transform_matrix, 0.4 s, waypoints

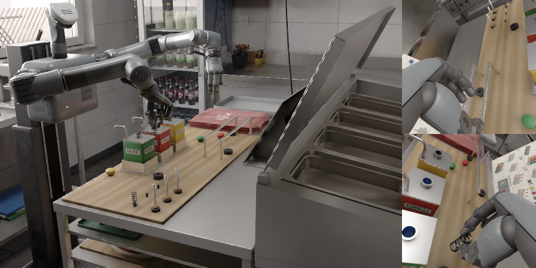R 594 -152 197, -10 -6 -99, 35 93 -10, 2, tips 16 33 123, 25 60 125, 6 45 64, -14 43 57. L 624 254 241, -1 0 -100, -57 82 0, 36, tips 17 -21 124, 26 -73 124, 6 -73 124, -13 -40 67. Base. Camera 1389 -1451 649, -41 86 -31, 90 43 -2
right matrix: -0.931 0.351 -0.102 0.594 0.359 0.931 -0.064 -0.152 0.073 -0.097 -0.993 0.197; gripper: 0.002; thumb: 0.016 0.033 0.123; index: 0.025 0.060 0.125; middle: 0.006 0.045 0.064; ring: -0.014 0.043 0.057
left matrix: -0.825 -0.565 -0.008 0.624 -0.565 0.825 0.000 0.254 0.006 0.005 -1.000 0.241; gripper: 0.036; thumb: 0.017 -0.021 0.124; index: 0.026 -0.073 0.124; middle: 0.006 -0.073 0.124; ring: -0.013 -0.040 0.067
base: 0.000 0.000 0.000

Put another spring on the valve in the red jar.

right matrix: -0.925 0.337 -0.173 0.541 0.358 0.928 -0.107 -0.011 0.125 -0.161 -0.979 0.214; gripper: 0.000; thumb: 0.020 0.043 0.120; index: 0.024 0.050 0.120; ring: -0.013 0.042 0.057
left matrix: -0.825 -0.566 -0.007 0.624 -0.566 0.825 0.000 0.254 0.006 0.004 -1.000 0.241; index: 0.026 -0.073 0.125; middle: 0.006 -0.073 0.125
